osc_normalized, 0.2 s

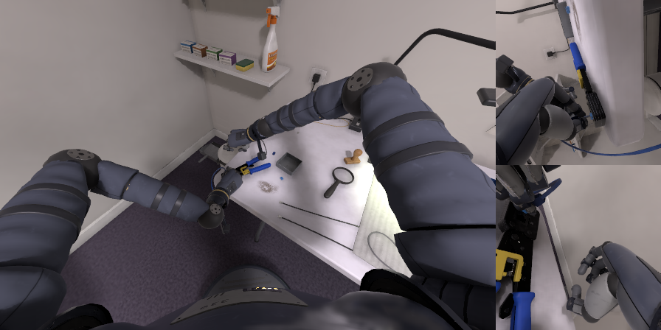R 640 -5 777, 37 6 -93, 6 99 9, 9, tips 18 30 106, 18 64 108, 6 43 74, -10 40 66, -22 39 60. L 509 39 779, 84 31 -44, -38 92 -8, 0, tips 15 -39 124, 17 -52 126, 6 -45 63, -10 -43 56, -22 -42 51. Base. Head -6 52. Camera 125 -7 1319, 62 -6 -78, -10 -100 0

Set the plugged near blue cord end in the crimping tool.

[0.000, 0.000, 0.000, 0.000, 0.000, 0.000, 0.81, 0.000, 0.000, 0.000, 0.000, 0.000, 0.000, 0.000, 0.000, 0.000, 0.000, 0.000, 0.000, 0.000, 0.000, 0.000, -0.001, 0.000, -0.014, 0.000, 0.000, 0.000, 1.00, 0.000, 0.000, 0.000, 0.000, 0.000, 0.000, 0.000, 0.000, 0.000, 0.000, 0.000, 0.000, 0.000, 0.000, 0.000, 0.000, 0.000, 0.000, 0.000, 0.000]
